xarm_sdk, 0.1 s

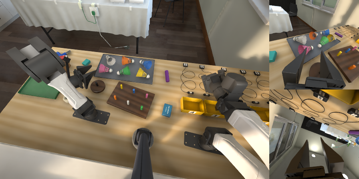R 356 -294 114, 93 5 -36, -25 82 -52, 40. L 281 358 118, 78 -56 -29, -58 -81 -2, 46. Camera -94 16 630, 50 12 -86, 24 -97 0
right.set_servo_cartesian([356.0, -293.7, 113.9, -124.5, 50.5, -114.8])
right.set_gripper_position(453)
left.set_servo_cartesian([280.8, 358.2, 117.9, -176.3, -73.2, -39.4])
left.set_gripper_position(521)

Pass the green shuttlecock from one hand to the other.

right.set_servo_cartesian([357.9, -284.3, 116.7, -124.1, 48.6, -112.0])
left.set_servo_cartesian([283.2, 341.1, 120.4, -148.8, -64.7, -75.6])
